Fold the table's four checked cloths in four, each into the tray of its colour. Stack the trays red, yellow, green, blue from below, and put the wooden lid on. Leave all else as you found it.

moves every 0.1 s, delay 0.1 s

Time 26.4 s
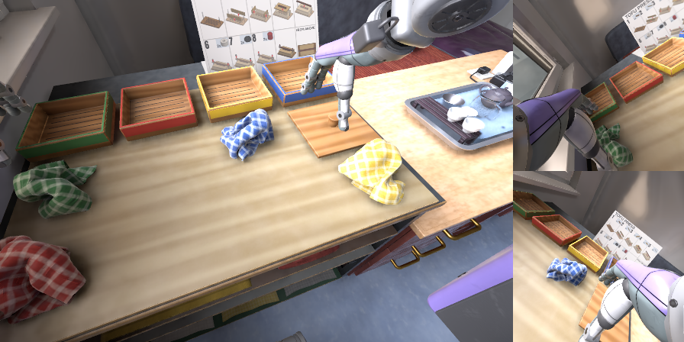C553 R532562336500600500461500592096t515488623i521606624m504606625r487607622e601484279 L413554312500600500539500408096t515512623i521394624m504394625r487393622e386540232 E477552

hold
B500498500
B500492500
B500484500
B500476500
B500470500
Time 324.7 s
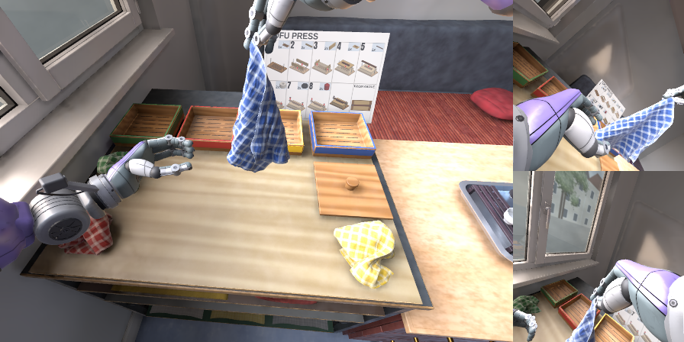C550 R501535343457588518472467590000t515546623i522552626m503546625r487547621e597502279 L466581328599505513513500401040t515481625i521425626m504425625r487426621e379546248 E500550

hold
L508498497500498500500
L516496493500495500500
L527493488500493500500e502508502
Re499497499 L532492487500492500500
L534493489500491501500
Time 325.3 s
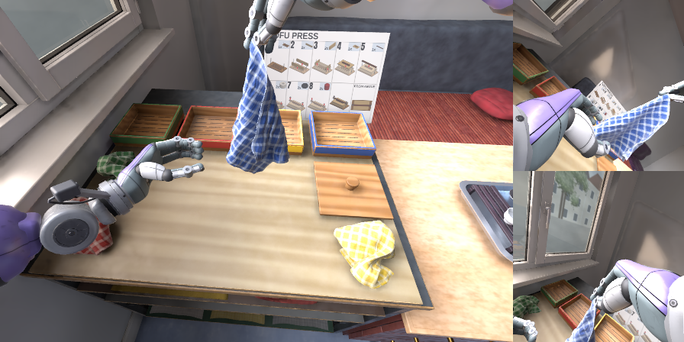C550 R501535343457588518472467590000t515546623i522552626m503546625r487547621e597501279 L473578324598504520520500402040t515481625i521425626m504425625r487426621e379548248 E500550

L532495491500490501500
L530498493500490501500
L527499496500491501500
L525500498500494501500
L524500501
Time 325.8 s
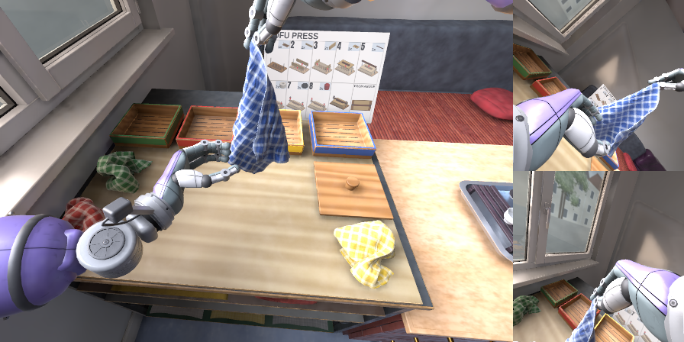C550 R501535343457588518472467590000t515546623i522552626m503546625r487547621e596501279 L489577321593506536536500407040t515481625i521425626m504425625r487426621e385557257 E500550

L522500504
L520500507
L518501508
L516502510
L513501509
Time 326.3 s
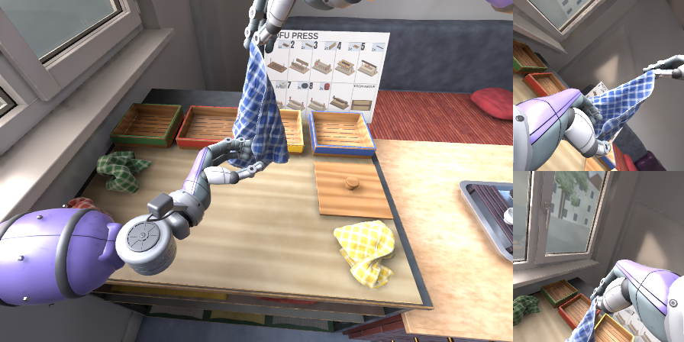C550 R501535343457588518472467590000t515546623i522552626m503546625r487547621e596501279 L499577324593506537537500407040t515481625i521425626m504425625r487426621e394563266 E500550

L508501508
L504501505
hold
L500500500
hold
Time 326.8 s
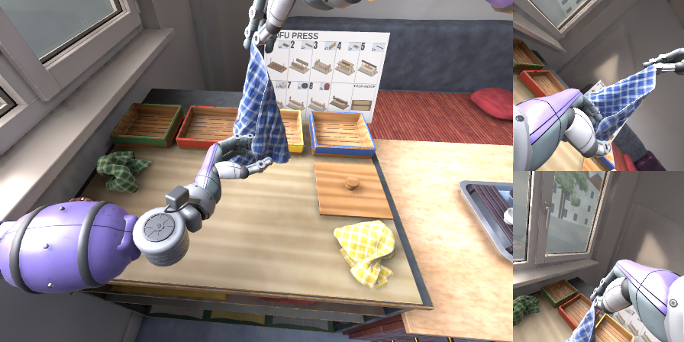C550 R501535343457588518472467590000t515546623i522552626m503546625r487547621e596501279 L503577327593506537537500407040t515481625i521425626m504425625r487426621e397565269 E500550

hold
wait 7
Lt500495500i500506500m500505500r500505500
hold
Lt500495500i500506500m500505500
Lt499495500i500506500m500505500r500505500
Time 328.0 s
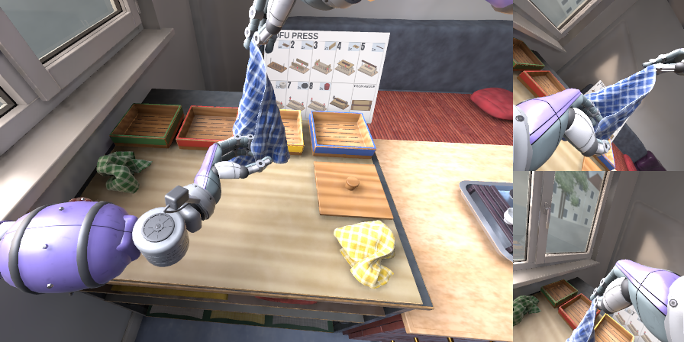C550 R501535343457588518472467590000t515546623i522552626m503546625r487547621e596501279 L503577327593506537537500407036t516479625i521428626m504427625r487428621e397565269 E500550

Lt499495500i500506500m500505500r500505500
Lt500495500i500506500m500505500
Lt500495500i500506500m500505500r500505500
Lt500495500i500506500m500505500r500505500
Lt500495500i500506500m500505500
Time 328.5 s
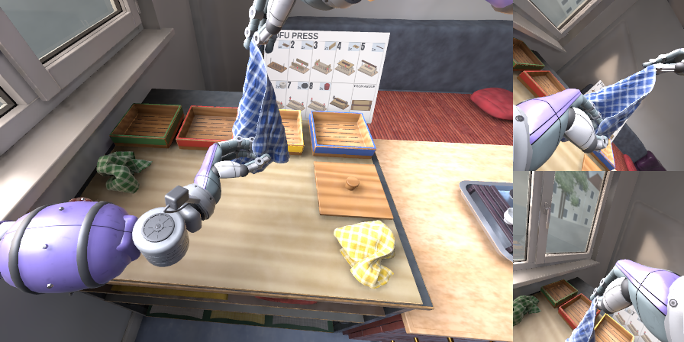C550 R501535343457588518472467590000t515546623i522552626m503546625r487547621e596501279 L503577326593506537537500407018t515471625i521438626m504436625r487435621e397565269 E500550

Lt500495500i500506500m500505500r500505500
Lt500495500i500507500m500505500r500505500
Lt500495500i500506500m500505500r500505500
Lt500495500i500507499m500506500r500505500
Lt500495500i500506498m500506500r500505500
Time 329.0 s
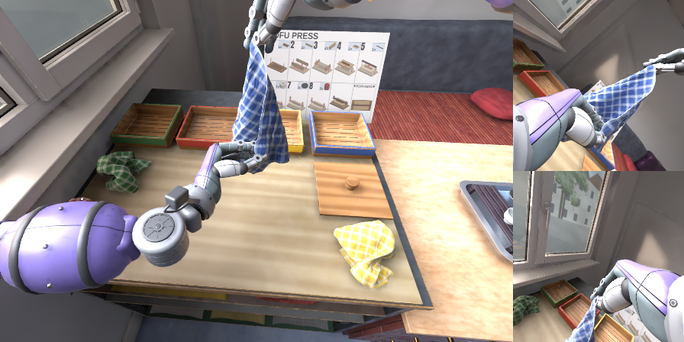C550 R501535343457588518472467590000t515546623i522552626m503546625r487547621e596501279 L503577326593506537537500407003t515463625i521447626m504443626r487443621e397565269 E500550

Lt500494500m500506500r500505500
Lt500492499m500506499r500505500
Lt501491499m500505499r500505500
Lt501489496i499505498m500504498
Lt503473488i497515494m501508495
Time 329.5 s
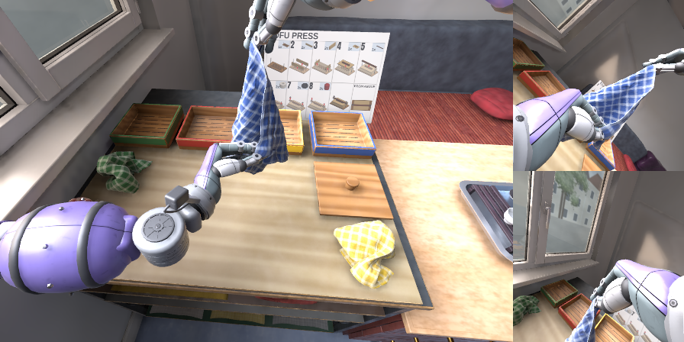C550 R501535343457588518472467590000t515546623i522552626m503546625r487547621e596501279 L503577326593506537537500407000t514461626i522449626m504449626r487451622e397565269 E500550

Lt506459477i496523488m502513492
Lt507455473i497527486m502514492
Li500527486
hold
Lt506456474
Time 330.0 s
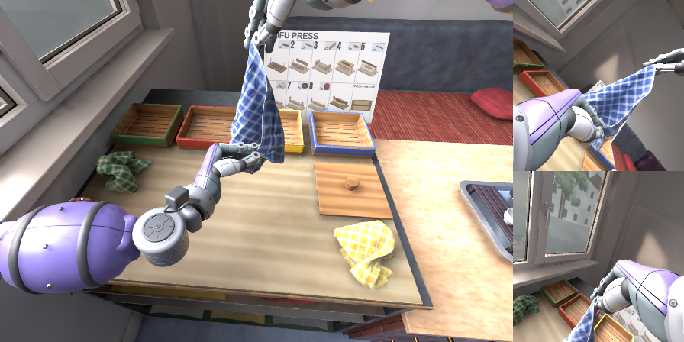C550 R501535343457588518472467590000t515546623i522552626m503546625r487547621e596501279 L503577326593506537537500407000t515458625i521450626m503453624r487453622e397565269 E500550

hold
hold
hold
hold
hold
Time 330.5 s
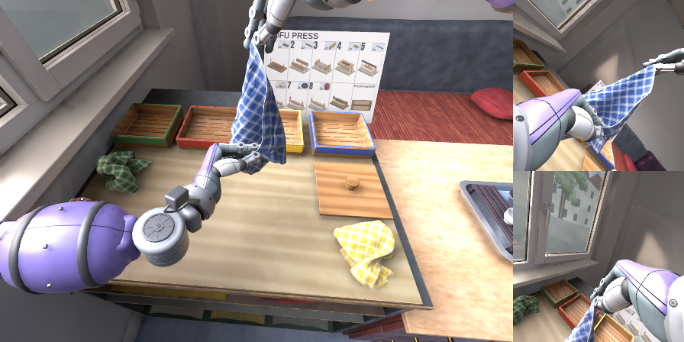C550 R501535343457588518472467590000t515546623i522552626m503546625r487547621e596501279 L503577326593506537537500407000t515458625i521450626m503453624r487453622e397565269 E500550

hold
hold
hold
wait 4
R501501499501498500500 L496501500500504499500
R502502497503494501500 L490502499500508498500
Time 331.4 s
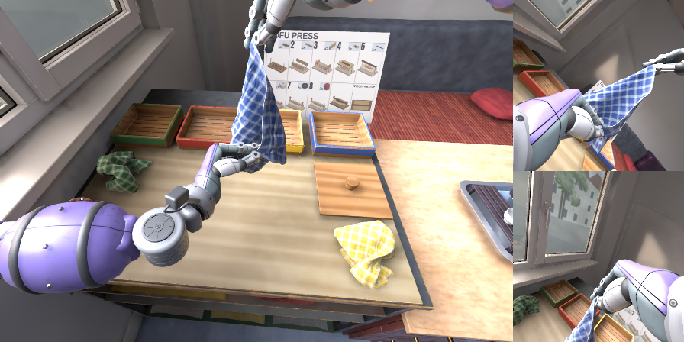C550 R501535343457588518472467590000t515546623i522552626m503546625r487547621e596501279 L503577326593506537537500407000t515458625i521450626m503453624r487453622e397565269 E500550

R503505494505490502500 L483503498501512497500e481487484
R505508492507488502500 L479502498501515496500
R506510491507488502500 L477502499501516497500
R507510492507488502500 L477502499501516498500e486490482
R507511491507487502500 L476502500500514500500e488485488
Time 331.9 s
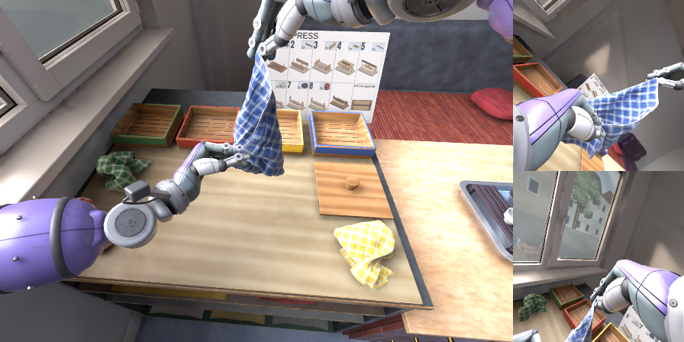C550 R502537341452586519460460582000t514546623i522552626m503546625r487547621e602506276 L495578325598501519519500402000t515458625i521449626m503453624r487453622e389560261 E500550

R509514490507486503500 L475500501499513502500
R510515489507486503500 L474497501500513502500
R509515489507488502500 L476495500500512502500
R507514490507489502500 L478495500500512503500
R506518489507488502500 L478493500500510507500
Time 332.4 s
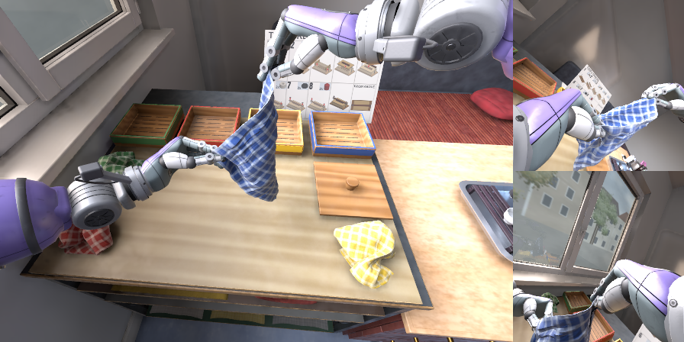C550 R506545335444581518444447563000t514546623i522551626m503546625r487547621e609510271 L482578325600503493493501400000t516457625i522449626m503453624r487453622e383549258 E500550

R506522487508486502500 L477490501501508511500
R505524485508485502500 L478487501502506514500
R504525484509484503500 L478485501503505516500
R502524485509484503500 L480486501503504517500
R500524486509485503500 L483487500503502518500
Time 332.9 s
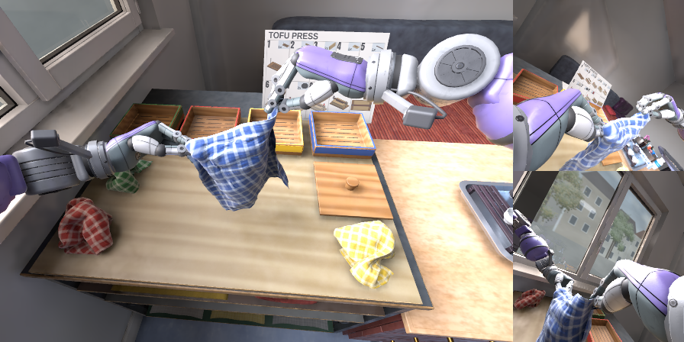C550 R509555328437576514433438541000t515546623i522551626m503547625r487547621e613536267 L470573325595523481480500402000t516456625i522448626m503453624r487453622e380534256 E500550

R498522487509485503500 L485488500504501518500
R496521488509486503500 L488489499504501517500
R495517491507488502500 L490491499503501515500
R495513493506490502500e493512504 L493493499503500512500
R497507496504493501500e496505503 L496496500502500508500
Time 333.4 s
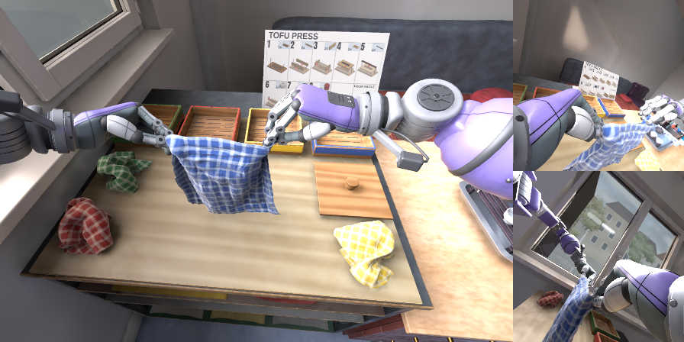C550 R508566322431571509430430514000t515546623i522552626m503547625r487547621e611553266 L462569324584551481478500402000t515456625i522448626m503454624r487453622e378522251 E500550

Le500497499
R500501499
hold
hold
hold
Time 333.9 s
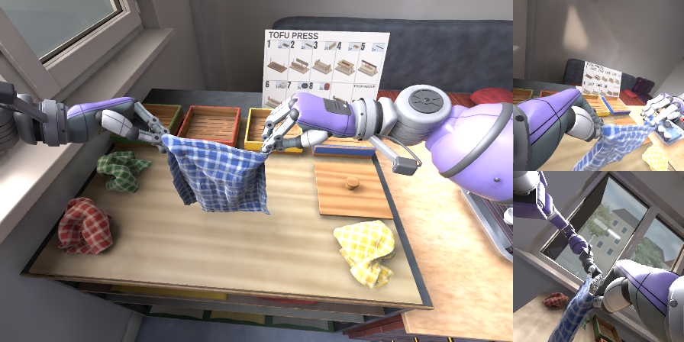C550 R507568320429571507430429507000t515546623i522552626m503547625r487547621e610554266 L461568324580557482478500402000t515456625i522448626m503454624r487453622e378519250 E500550

hold
hold
hold
hold
hold
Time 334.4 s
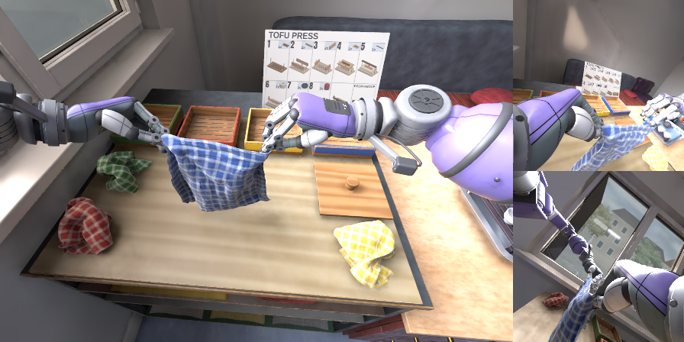C550 R507568320430571507430429507000t514546623i522552626m503546625r487547621e610554266 L461568324580557482478500402000t515456625i522448626m503454624r487453622e378519250 E500550

hold
hold
hold
hold
hold
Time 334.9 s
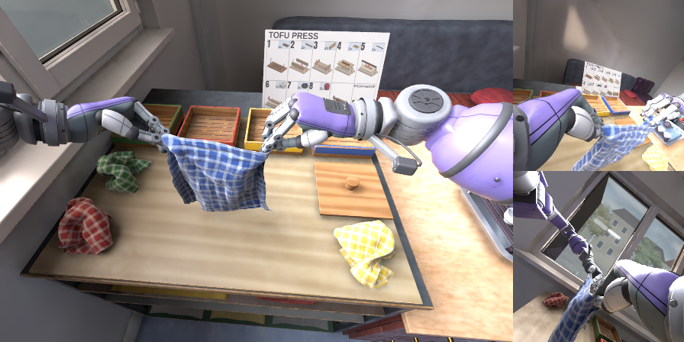C550 R507568320430571507430429507000t514547623i522552626m503547625r487547621e610554266 L461568324580557482478500402000t515456625i522448626m503454624r487453622e378519250 E500550

hold
hold
hold
hold
hold
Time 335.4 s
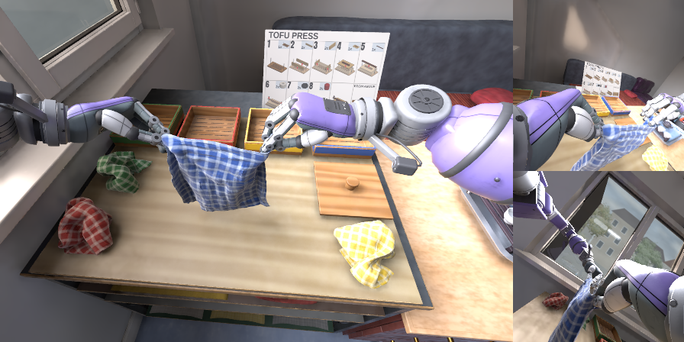C550 R507568320430571507430429507000t514547623i522552626m503547625r487547621e610554266 L461568324580557482478500402000t515456625i522448626m503454624r487453622e378519250 E500550

hold
hold
hold
hold
hold
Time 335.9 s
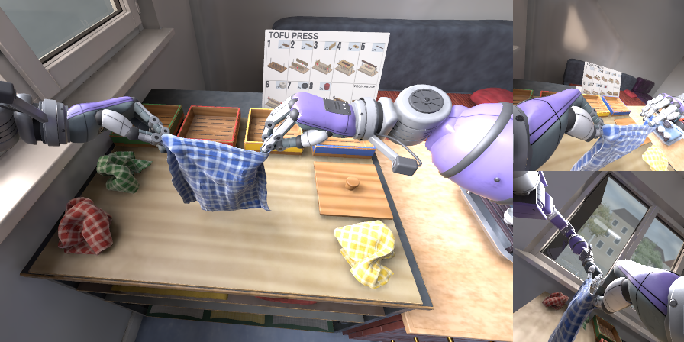C550 R507568320430571507430429507000t514547623i522552626m503547625r487547621e610554266 L461568324580557482478500402000t515456625i522448626m503454624r487453622e378519250 E500550

hold
hold
hold
hold
hold
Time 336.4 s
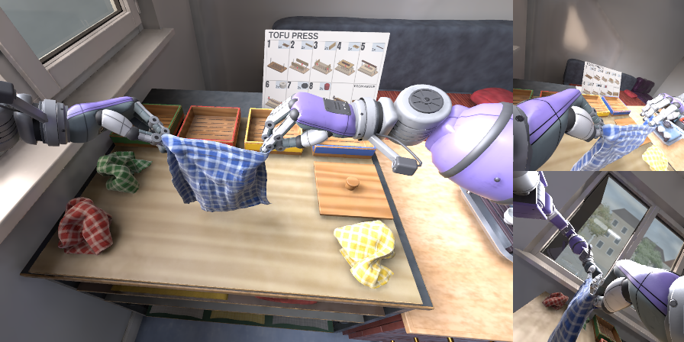C550 R507568320430571507430429507000t514547623i522552626m503547625r487547621e610554266 L461568324580557482478500402000t515456625i522448626m503454624r487453622e378519250 E500550

hold
hold
hold
hold
hold
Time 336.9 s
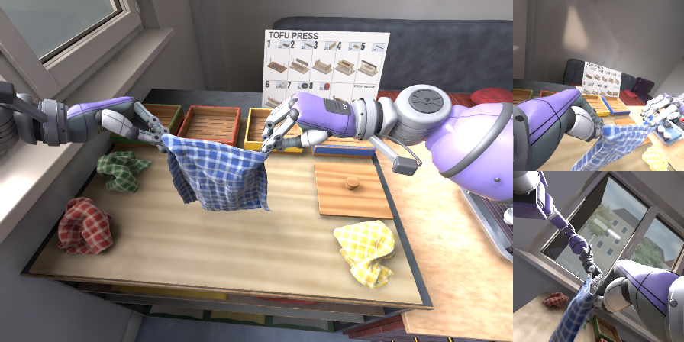C550 R507568320430571507430429507000t514547623i522552626m503547625r487547621e610554266 L461568324580557482478500402000t515456625i522448626m503454624r487453622e378519250 E500550

hold
hold
hold
hold
hold
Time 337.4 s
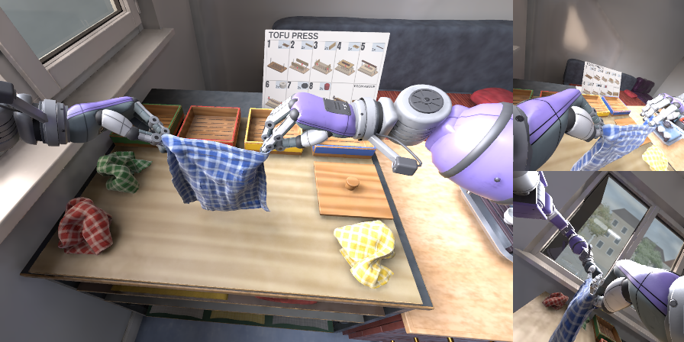C550 R507568320430571507430429507000t514547623i522552626m503547625r487547621e610554266 L461568324580557482478500402000t515456625i522448626m503454624r487453622e378519250 E500550

hold
hold
hold
hold
hold
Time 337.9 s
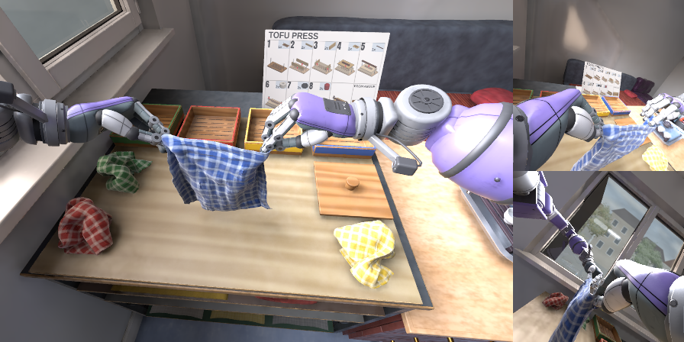C550 R507568320430571507430429507000t514547623i522552626m503547625r487547621e610554266 L461568324580557482478500402000t515456625i522448626m503454624r487453622e378519250 E500550

hold
hold
hold
hold
hold
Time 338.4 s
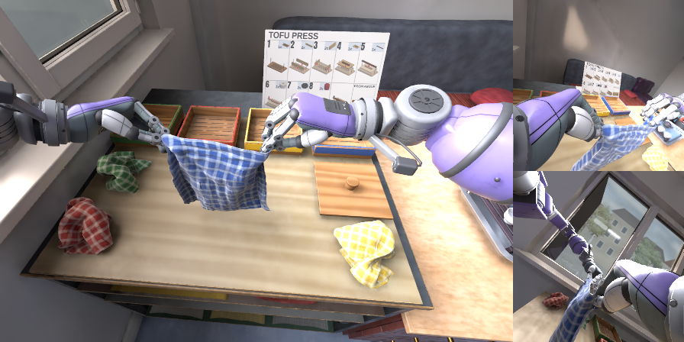C550 R507568320430571507430429507000t514547623i522552626m503547625r487547621e610554266 L461568324580557482478500402000t515456625i522448626m503454624r487453622e378519250 E500550

hold
hold
hold
hold
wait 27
R499499504499502497500 L500499504501499501500
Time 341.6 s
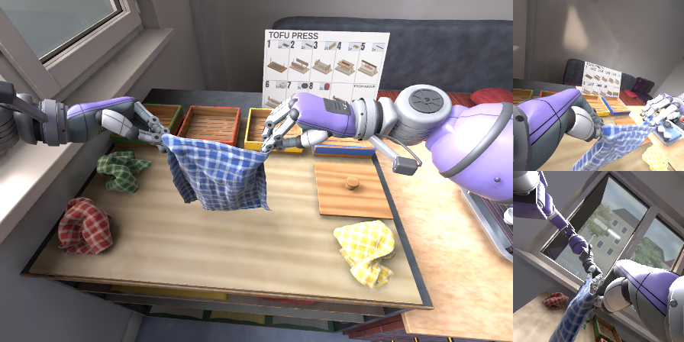C550 R507568320430571507430429507000t514547623i522552626m503547625r487547621e610554266 L461568324580557482478500402000t515456624i522448626m503454624r487453622e378519250 E500550

R498499510498504494500 L500499509502498502500
R498497516497507490500 L499498515503497503500
R498497519496509487500 L499498519504497504500
R498497520496510486500 L499497520505496504500
R497497521496510486500 L499498520505496505500
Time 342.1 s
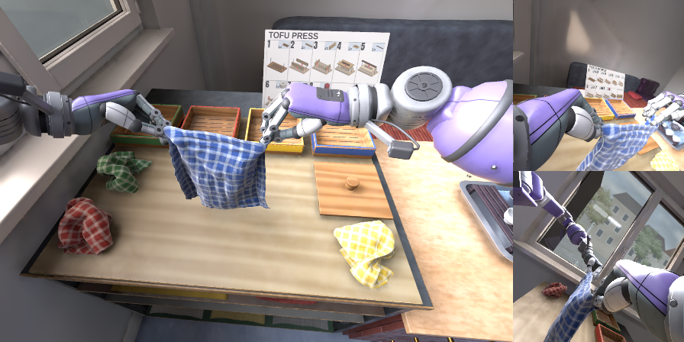C550 R506567326440579509422439516000t514547623i522552626m503547625r487547621e609546271 L460567330579561487482503402000t515456624i522448626m503454624r487453622e380517253 E500550

R497497521496510486500 L499498520505496505500
R498498521495510486500e488465517 L499499520505496504500
R498498521495511486500 L499499519505496504500
R497498520496511486500 L499499519505496504500
R497499519496510486500 L499499518505496504500
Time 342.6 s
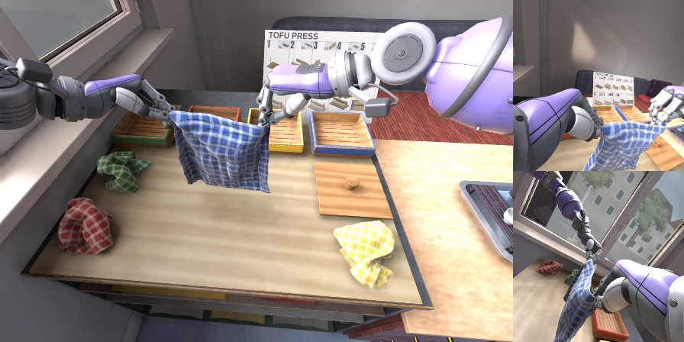C550 R506567337463592511414462535000t515547623i522552626m503547625r487547621e603530280 L460567341574567498488511401000t515456624i522448626m503454623r487453622e383513259 E500550

R497499520496510487500 L500499518505496505500
R498499520497512490500 L499500519505496505500
R499500520498514494500 L499500519504496504500
R499500520499516499500e489486506 L499500519504496504500
R499500521499517502500e490489505 L500500520504496504500
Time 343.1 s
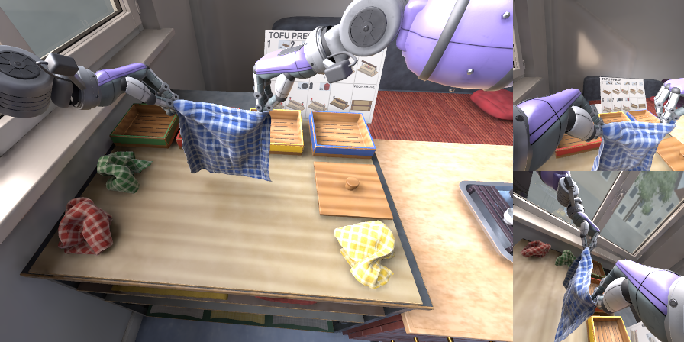C550 R506567347484598509418481554000t515547623i522553626m503547625r487547621e594519287 L459567351569572509493518402000t515456624i522448626m503454623r487453622e387510265 E500550

R499500521499517504500e492492504 L499501521504497503500
R500501521500517504500 L499501521504497503500
R499502521500517504500 L499501521504497504500
R500502521500518504500 L500501521505496504500
R500503521500518504500 L500502520504496504500e508504512
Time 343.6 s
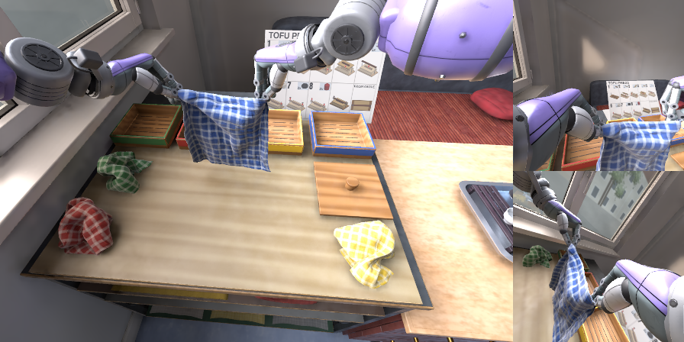C550 R505567358482597513439478576000t515547623i522553626m503547625r487547621e589515290 L459567362563575518498525403000t515456624i522448626m503454623r487453622e392508272 E500550

R500503519500517504500 L499503518504496504500e506507510
R499503516499517504500 L498504518504496504500e507507511
R499504514499518504500 L499504516504497504500e506506509
R500504512500518504500 L500503511504497503500
R500505509500517504500 L500505508504497504500
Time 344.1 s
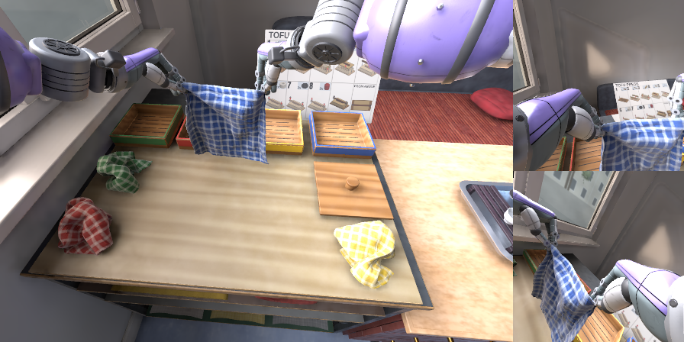C550 R505569368480596518466476591000t515547623i522553626m503547625r487547621e584517293 L458569371557578527502531405000t515456624i522448626m503454623r487453622e396510277 E500550

R500507504500514503500e493505504 L500507504504497503500
R499510500500510502500e495505503 L500509501503498502500
R499507499500506501500e498503501
R500503499 L500503499
hold
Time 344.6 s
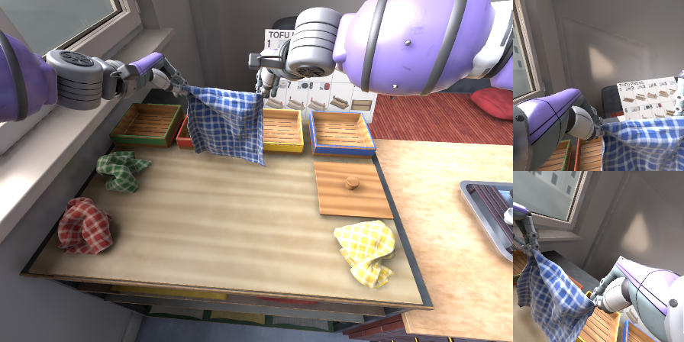C550 R505572370480595522488475596000t515547623i522553626m503547625r487547621e581521295 L458572374553579533504536407000t515456624i522449626m503455623r487453622e396514278 E500550

hold
hold
R500513495 L500512494500499501500
R500525489500501501500 L500525488501499501500
R500529484502501501500 L500529484502500502500
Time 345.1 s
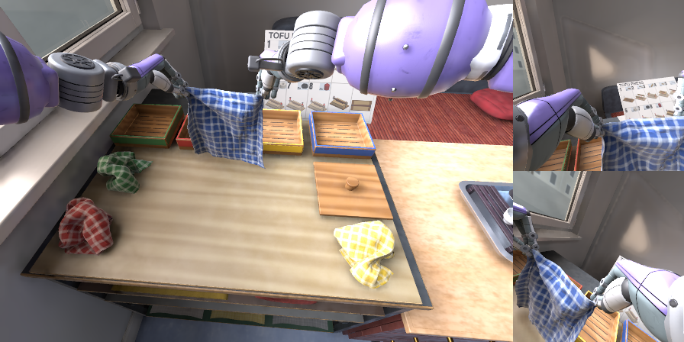C550 R505574369480595523488475596000t515547623i522553626m503547625r487547621e581522295 L458574373552579533504537407000t515456624i522449626m503455623r487453622e396515278 E500550

R499524482503501500500e506515498 L499525483502500503500
R498521480504501499500e505513498 L499520481503500504500
R498520478504501499500e505515498 L499520478503500504500
R498520477504501500500e505517497 L498519477503501504500
R497520476504501500500e505517497 L499519476503501504500
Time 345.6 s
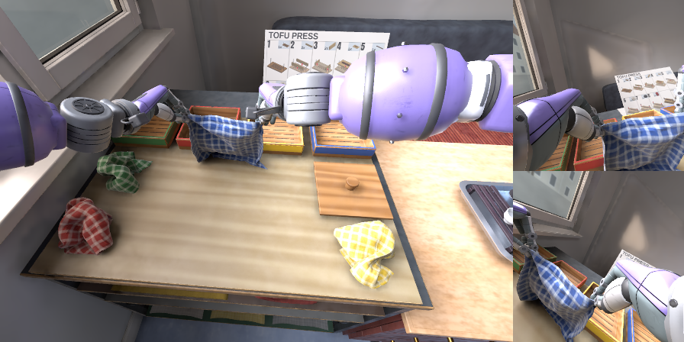C550 R504586360480594528490470595000t515547623i522553626m503547625r487547621e584530294 L457586364548580537503541409000t515456624i522449626m503454623r487453622e391525274 E500550

R497519477504501500500e501517498 L499519477503500503500
R498521477504501499500e501518498 L499522477502500504500
R498520478504501499500e500518498 L499520478503500504500
R498520478504501499500e499519498 L499519479503501504500
R498520478504501500500e498519497 L499519478503501504500e494516489
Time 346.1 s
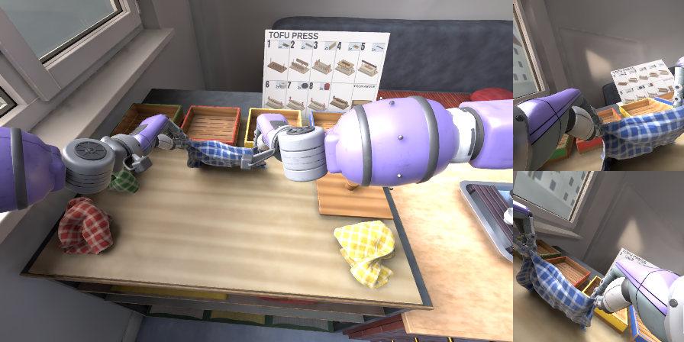C550 R503595349481592535491463593000t515547623i522553626m503546625r487547621e585539293 L457596353543581540499545411000t515455624i522449626m503454623r487453622e387532269 E500550

R499520478504501500500e498519497 L499519478503500504500e494518488
R498520478504501500500e496520497 L499519478503500504500e495518488
R498520477504501499500e495521497 L499519478503500504500
R498519477504501499500e495520497 L499519478503500504500
R498520477504501500500e494521496 L500520477503500504500
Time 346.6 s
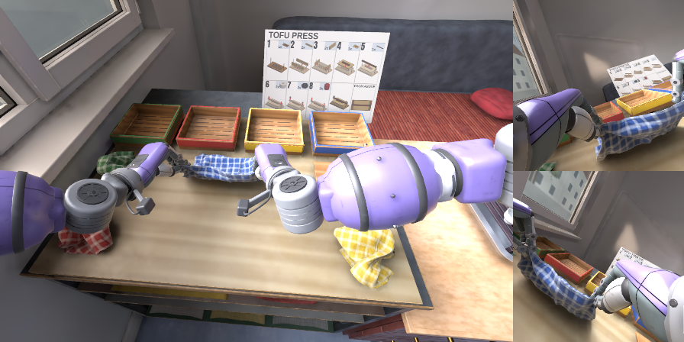C550 R502606337483589542492456589000t515547623i522553626m503546625r487547621e584549291 L456606341537581545496550414000t515455624i522449626m503454623r487453622e384540263 E500550

R499519478504501500500e494520495 L499520478503501503500
R498519478503501500500e493520495 L499519478502501503500
R498519477503501499500e492521495 L498520477502500503500
R498519477503501499500e492521494 L499519477502500503500
R499519477504501500500e491520494 L499519477502500503500
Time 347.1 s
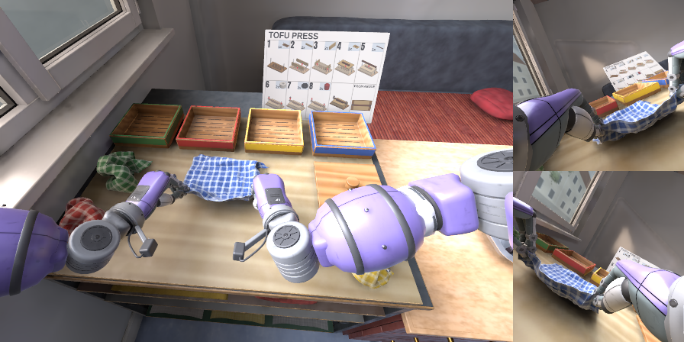C550 R501616325484586548493451587000t515547623i522553626m503546625r487547621e581560289 L455616329532581549492554416000t515455624i522449626m503454623r487453622e384545260 E500550

R499518478504501500500 L499517479502500504500e500515491
R499516482 L499515482502500503500
R498511486502501500500 L499511487502500502500
R500506493 L500506494
hold
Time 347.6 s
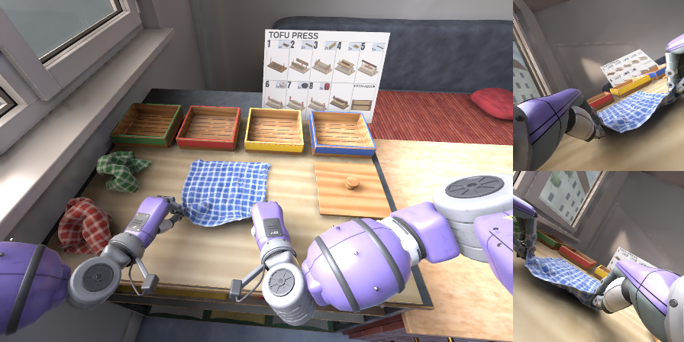C550 R501624316485584552494447584000t515547623i522553626m503546625r487547621e577569286 L454624320528581552490556418000t515456625i522448626m503455623r487453622e384551257 E500550

L500500500
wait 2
L500500499
L499501498
R500501500 L498501497
L497501495
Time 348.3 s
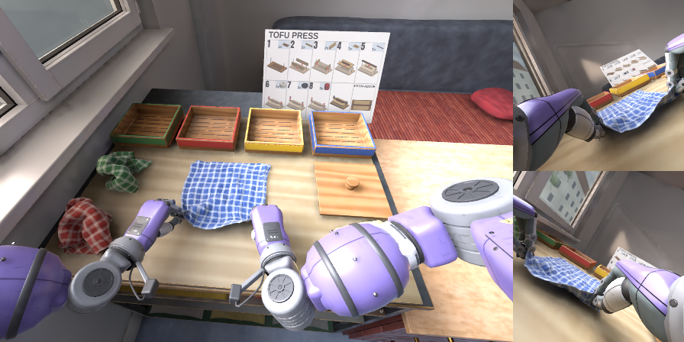C550 R501625315485584553494446584000t515547623i522553626m503546625r487547621e577569285 L454625319528581552489557418000t515456625i522448626m503455623r487453622e384552257 E500550

R500502499 L497501493
R500502499 L497502491
R500503499 L497502492
L497501493
R500501499 L497501495
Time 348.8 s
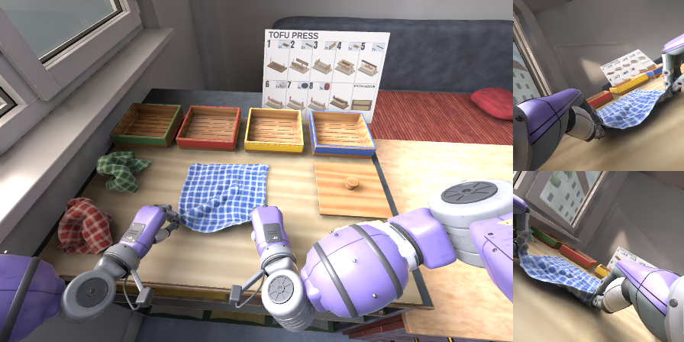C550 R501626315485584553494446584000t515547623i522553626m503546625r487547621e577570285 L453626315528581552489557418000t515456625i522448626m503455623r487453622e383552254 E500550

hold
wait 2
Rt506535478i496473486 Lt506459475m502509495
Rt504524486i497480490m502495495r500505501 Lt504471484i498517492m501503498r500496500
Rt501501497i499497497m500509499r500508500 Lt501495496i499501498m500491501r500492500
Rt500484501i499506498m500515500r499518502 Lt500514500i500490500m500483502r500488500
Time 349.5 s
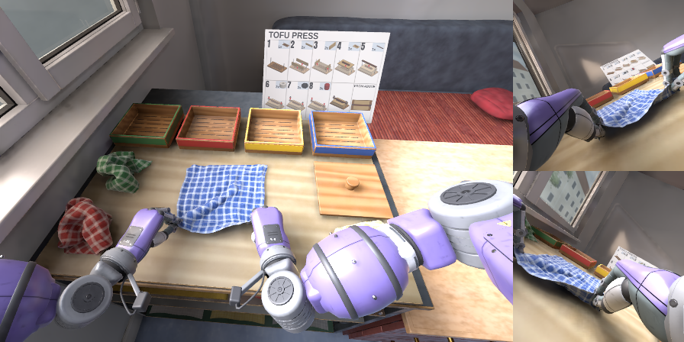C550 R501626314485584553494446584000t515547623i522553626m504547625r487548622e577570285 L452626314528581552489556418000t515455624i521448626m504454623r487452622e382551253 E500550

Rt500480502i500511499m500514500r500513500 Lt500517500i501487500m500482502r500486500
Rt501480503i499512499m500513500 Lt498519501i501489498m501483502
Rt500491501i500508500m500506500r501503499 Lt499509500i500495499m501494500
Rt500499501i500502501m500502501 Lt500502500m501499500
Rt500502500i500499501 Lt500498500m500502500
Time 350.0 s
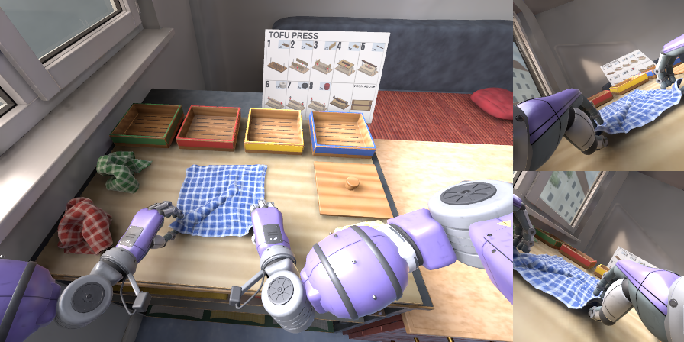C550 R501626314485583553495446584024t515527624i521566625m504565625r487564622e577570285 L452626314528581552489557418024t515473624i521434625m504433625r487436621e382551253 E500550

Li500501500
hold
hold
R500501498 L499500497
R500501495 L498500494
R500500491 L498500491
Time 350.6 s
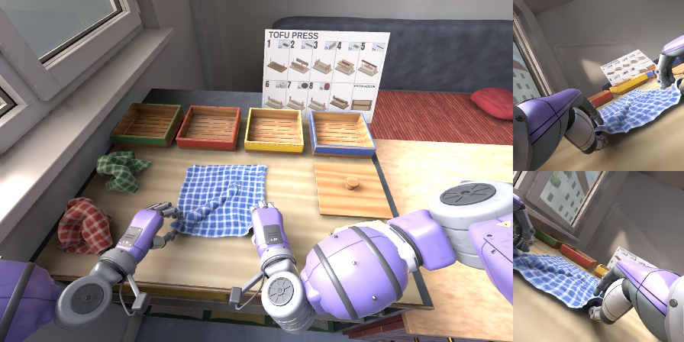C550 R501626314485583553495446584021t515529624i521565626m504565626r487565622e577570285 L452626313528581552489557418021t515471624i521435625m504435625r487435621e382551253 E500550

R501500489 L497500490
R502500488 L496501489
R503500490 L496500490
R504500493e506505493 L497500493
R504500496499499500500e509504491 L497500495
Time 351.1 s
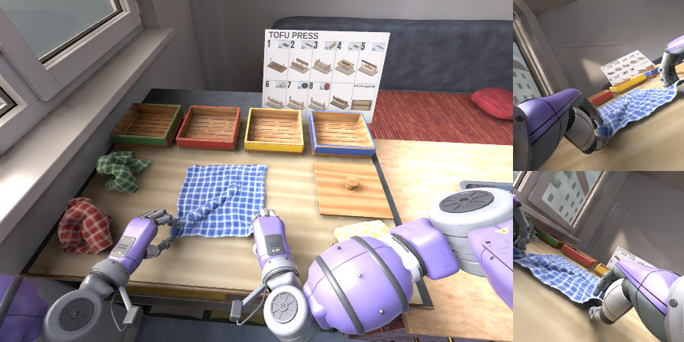C550 R502626309485583553495446584021t515529624i521565626m504565626r487565622e577572283 L450626308528581552489557418021t515471624i521435625m504435625r487435621e381551250 E500550

R506498498498496500500 L497499498497501501500e496496491
R508495500497493500500 L497495500494501502500e495492490
R510491501496491501500 L497490501493501502500
R512487502495490501500 L497485502492501502500
R514482502494490501500 L497482502492502502500
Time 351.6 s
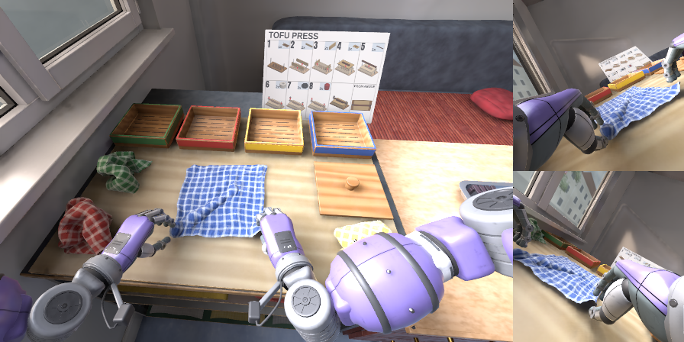C550 R505624308480586547486450585021t515529624i521565626m504565626r487565622e585569281 L448623307526585545487549414020t515471624i521435625m504435625r487435621e379548246 E500550

R516479501495490502500 L498478502492502502500
R518475501495490502500 L498475501492501502500
R518474501495490501500e537467481 L498473501492501501500
R515478501496492501500e529474481 L498478501494501501500
R511483501497494501500e521480484 L499483501496501501500
